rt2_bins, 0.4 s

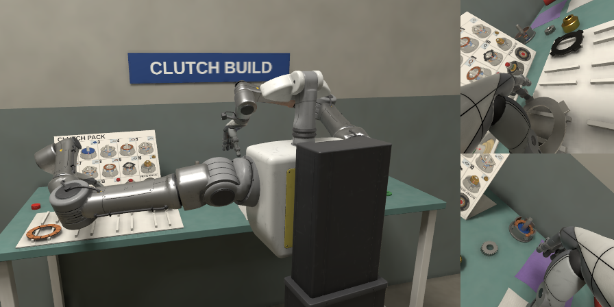R 562 16 212, 0 0 -100, 100 0 0, 104, tips 9 -10 133, 25 112 135, 7 113 135, -11 113 131. L 590 581 52, 1 -1 -100, -58 81 -1, 104, tips 8 16 130, 27 -141 118, 9 -119 137, -16 -144 117. Base. Camera -757 542 564, 90 -36 -25, -37 -93 0

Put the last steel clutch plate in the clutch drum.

0 128 128 128 128 128 128 0 128 128 128 128 128 128 128 128 128 128 128 128 128 92 162 128 128 128 0 128 128 128 128 128 128 128 128 128 128 128 128 128 128 128
